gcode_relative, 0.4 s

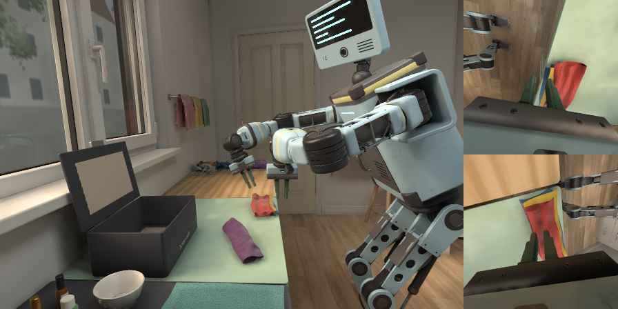R 555 -67 81, -38 8 -92, -92 -3 38, 13. L 431 99 80, 3 -14 -99, 100 1 3, 20. Base. Camera 479 1142 389, 13 -98 -14, -99 -12 -5

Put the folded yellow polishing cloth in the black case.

T1 G91 G1 X-1.9 Y9.8 Z-1.0 A0.7 B-3.4 C-1.1 S12.9
T2 G91 G1 X-7.5 Y-5.1 Z0.0 A-1.0 B-15.0 C-0.8 S24.5
